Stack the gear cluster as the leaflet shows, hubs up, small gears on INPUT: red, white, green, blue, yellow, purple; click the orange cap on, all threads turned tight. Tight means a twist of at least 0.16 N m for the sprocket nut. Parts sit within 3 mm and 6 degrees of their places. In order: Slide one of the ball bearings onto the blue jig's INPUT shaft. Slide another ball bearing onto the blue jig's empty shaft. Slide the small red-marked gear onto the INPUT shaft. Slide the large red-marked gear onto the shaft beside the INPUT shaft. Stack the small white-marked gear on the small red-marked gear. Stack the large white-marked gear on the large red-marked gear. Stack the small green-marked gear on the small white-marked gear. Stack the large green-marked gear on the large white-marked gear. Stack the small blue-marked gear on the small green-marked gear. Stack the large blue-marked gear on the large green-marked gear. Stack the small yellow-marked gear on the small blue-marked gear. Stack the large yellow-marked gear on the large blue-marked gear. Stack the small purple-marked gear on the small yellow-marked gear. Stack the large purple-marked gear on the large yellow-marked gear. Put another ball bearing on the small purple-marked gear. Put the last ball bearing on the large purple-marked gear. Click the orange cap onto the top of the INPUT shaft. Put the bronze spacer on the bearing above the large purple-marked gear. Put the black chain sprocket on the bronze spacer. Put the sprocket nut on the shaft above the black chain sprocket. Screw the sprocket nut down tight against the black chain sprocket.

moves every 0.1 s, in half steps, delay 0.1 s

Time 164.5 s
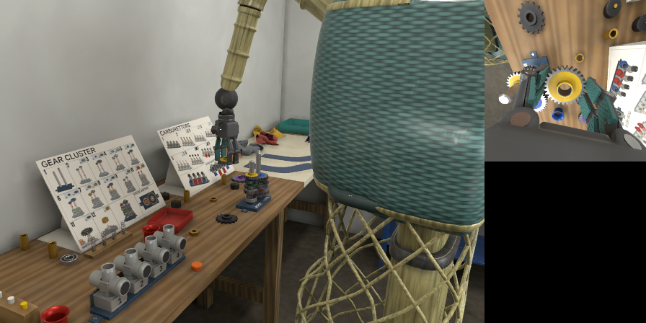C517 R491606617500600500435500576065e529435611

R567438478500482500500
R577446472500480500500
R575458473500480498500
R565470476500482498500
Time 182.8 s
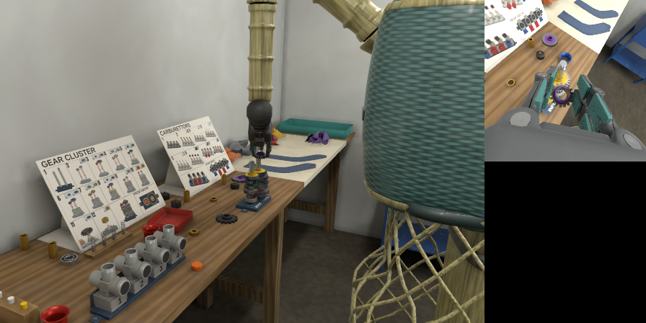C517 R522597608507572569600500490038e526436567

hold
hold
R490498501
R479500505500502498500
R467504507
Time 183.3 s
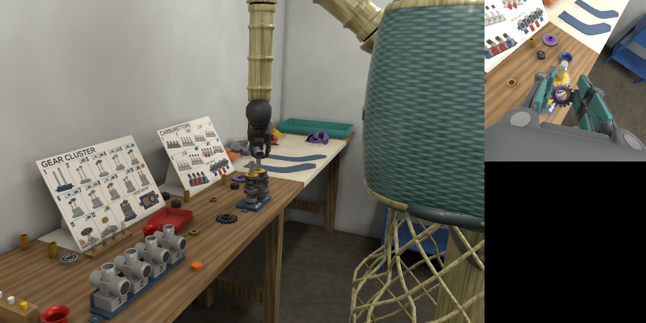C517 R520597608508572569599500490038e526436567

R461510508
R473516506
R488522502
R498522498
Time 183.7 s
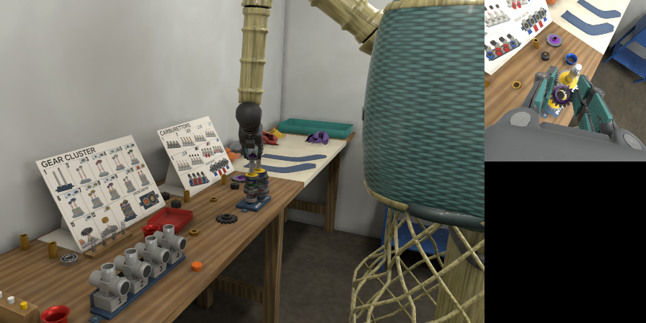C517 R514600609508572569599499489038e524440568

R500524498
R500534498
R500544498498500500500
R500540498
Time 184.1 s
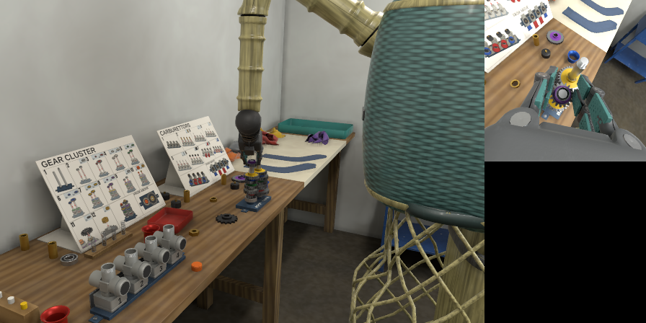C517 R514608610508572569599499489038e519447569

R500526498
R502512498
R502506498500500500510
R500502498500500500508
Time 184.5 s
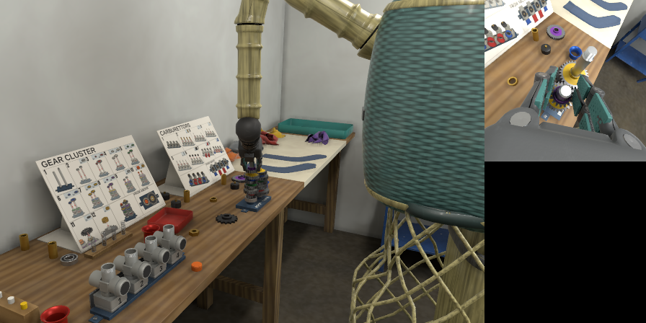C517 R514612610508572569599500489039e517450570

R500502498
hold
hold
hold
R500486500
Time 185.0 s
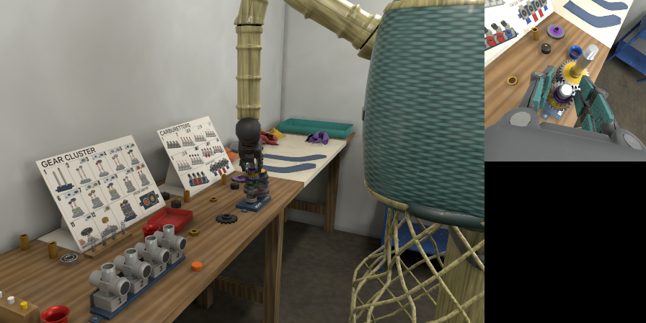C517 R514612609508572569599500489047e516451569

R500470500
R500446502498498502500
R500428510496496503500
R498428527494492501500
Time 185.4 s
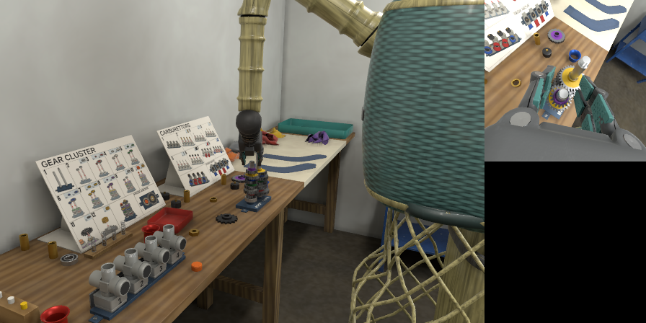C517 R513602610506573568600500491047e524440570

R494442543490488500540
R491462564482480499540
R488480579478476499540
R487496585478474499537
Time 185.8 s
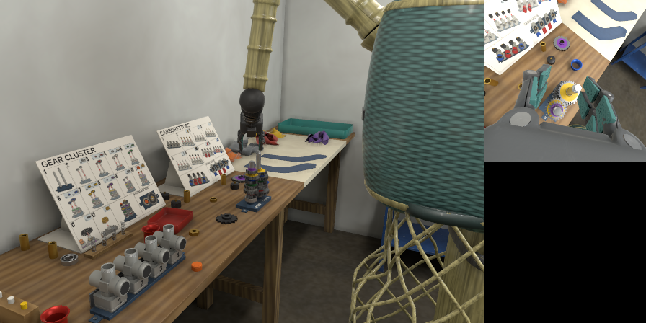C517 R512593623498581559600500504085e538429585

R487510585478472499500
R488530583475472498500
R488546583477472495500
R488558583479474493500
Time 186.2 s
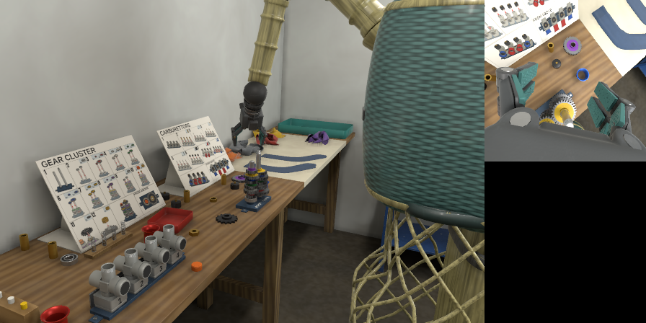C517 R509599641489590542597500525097e547431604

R488566579479474493500
R487568577479474493500
R487568577481474493500
R487566575480476491500
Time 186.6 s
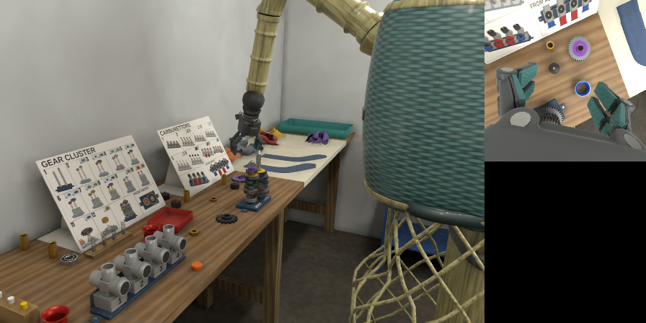C517 R507614659488596525590500544097e533447603

R489566576480476489500
R489568576482474489500
R491570576482474489500
R492568568484478490500
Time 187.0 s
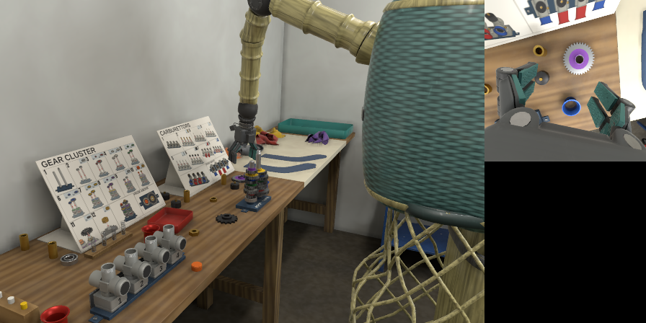C517 R504629676494599508580500560097e519472604

R492564556489482492500
R494554539493486493500e492580529
R498542527495492497500e495562521
R498528516498496498500
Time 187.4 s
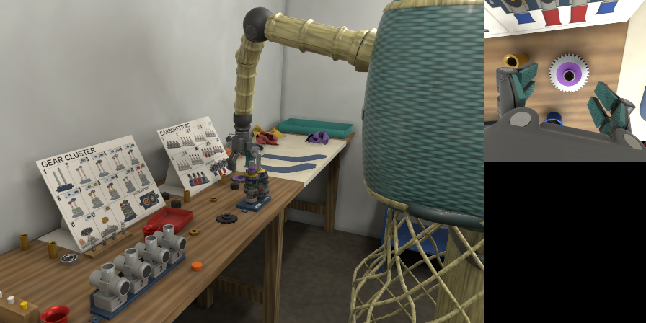C517 R503641686499600500573500569097e517490610

R499516508
R498508500500498500500
hold
R500500498
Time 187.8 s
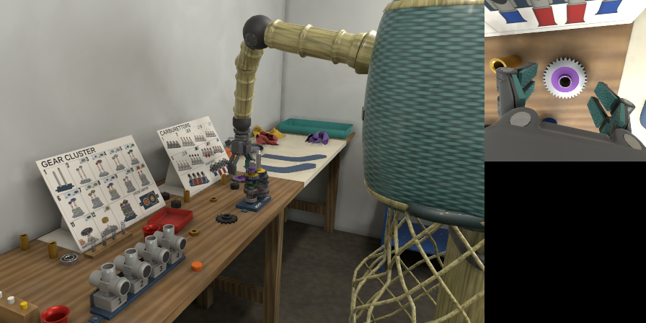C517 R503644687500600500572500570097e517493612

hold
hold
R500498500
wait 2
R500506498
R500514500
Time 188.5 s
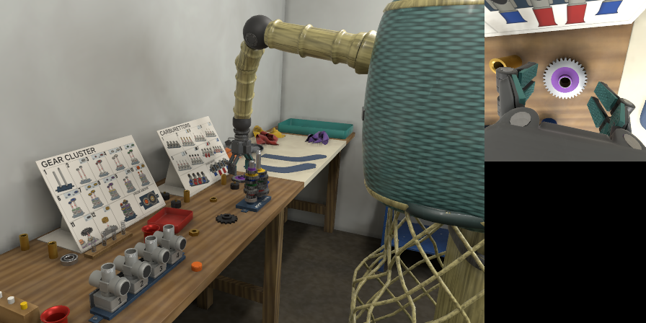C517 R503644688500600500572500570097e517493612

R502524500
R502532500
R502528500
R500518498
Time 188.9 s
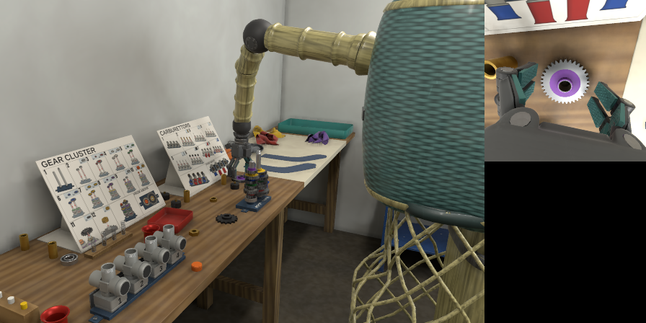C517 R503650688500600500572500570097e517498614

R498508498500498500500
R500504498500496500460
R502500498500500500460
R502500498502504500460
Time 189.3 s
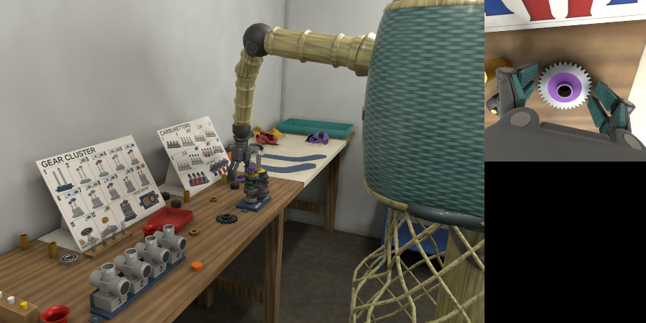C517 R503652688500600500571500571090e517499614

R500500498502502500460
R500500500500500500490
R500500500500500500490
R500500500502500500490
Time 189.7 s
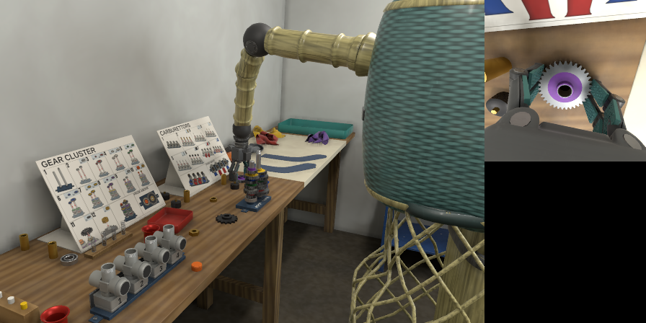C517 R503652688500600500572500570081e517499614

hold
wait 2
R500486498
R501470496500502500500
R501442492500504500500e495456479
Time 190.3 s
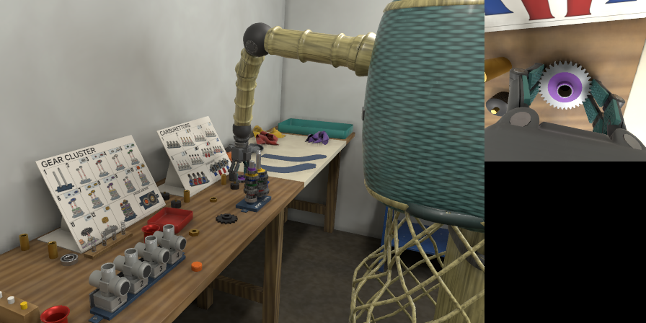C517 R503650688500600500572500570081e517497614

R504414483500506500500
R508404462500512500500
R514406443500520498500
R518414431500526498500e490420431
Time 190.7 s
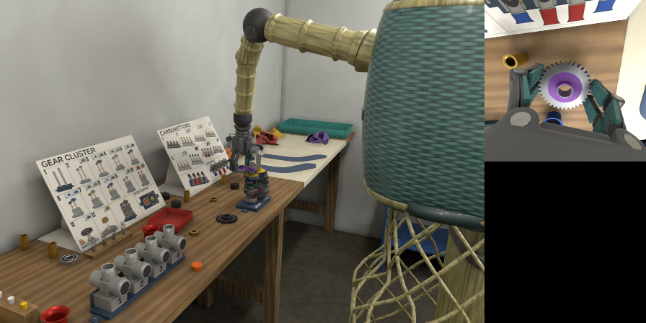C517 R504634682499600500577500564081e517480605

R517420425500530498500
R518424420500530498500
R520422418500530500500
R520422420500532500500e500430417
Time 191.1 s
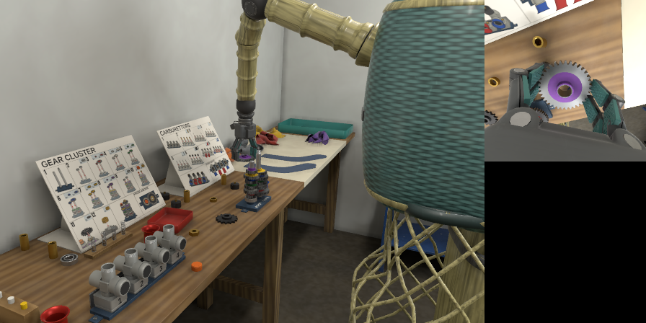C517 R508618666500600501589500546081e517462589

R520424420498530498500e498440409
R519428422498530498500e503444411
R517432427500528498500e507448414
R516440435500524498500e508456422
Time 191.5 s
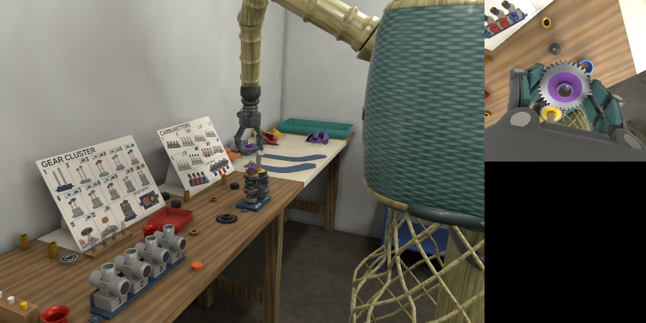C517 R512602649500600500597500524081e517449571

R516452443500522500500e508468432
R511470454498518500500
R507484465498514498500
R505498479500508498500
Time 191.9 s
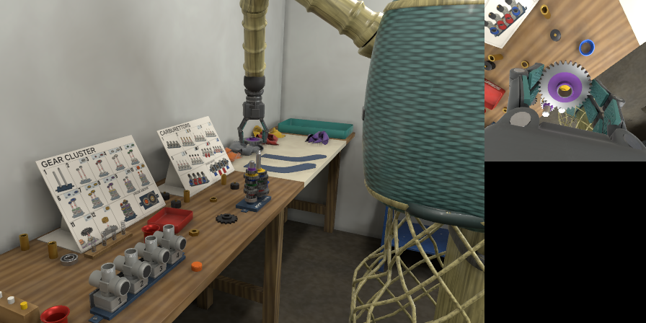C517 R515594638500600500600500510081e519444559

R502506490500504500500
hold
R502500500
hold
